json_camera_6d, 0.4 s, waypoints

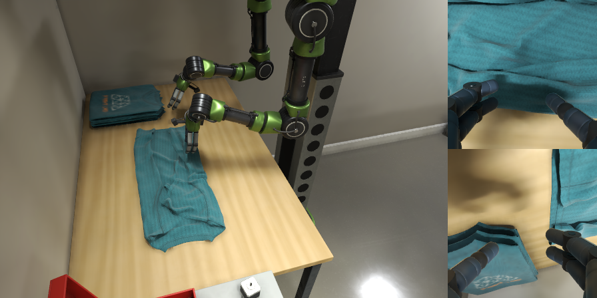R -246 -221 1504, -51 75 42, 11 54 -83, 55, tips 0 -37 145, 12 36 147, -12 35 146. L -145 -18 1295, -21 79 58, -25 -62 75, 55, tips 0 37 145, 12 -36 146, -12 -36 147. Base. Camera 1716, 1 -77 -64
{"right": {"position": [-0.246, -0.221, 1.504], "rotation": [0.853, 0.378, 0.360, 0.109, 0.545, -0.831], "gripper": 0.055, "thumb": [0.000, -0.037, 0.145], "index": [0.012, 0.036, 0.147], "middle": [-0.012, 0.035, 0.146]}, "left": {"position": [-0.145, -0.018, 1.295], "rotation": [-0.946, -0.011, -0.325, -0.249, -0.618, 0.746], "gripper": 0.055, "thumb": [0.000, 0.037, 0.145], "index": [0.012, -0.036, 0.146], "middle": [-0.012, -0.036, 0.147]}, "base": [0.000, 0.000, 0.000]}

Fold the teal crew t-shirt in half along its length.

{"right": {"position": [-0.324, -0.213, 1.470], "rotation": [0.734, 0.680, -0.010, -0.223, 0.227, -0.948], "gripper": 0.055, "thumb": [0.000, -0.036, 0.146], "index": [0.012, 0.036, 0.147], "middle": [-0.012, 0.035, 0.146]}, "left": {"position": [-0.152, -0.050, 1.322], "rotation": [-0.946, 0.004, -0.325, -0.258, -0.619, 0.742], "gripper": 0.055, "thumb": [0.000, 0.037, 0.146], "index": [0.012, -0.035, 0.147], "middle": [-0.012, -0.036, 0.146]}, "base": [0.000, 0.000, 0.000]}
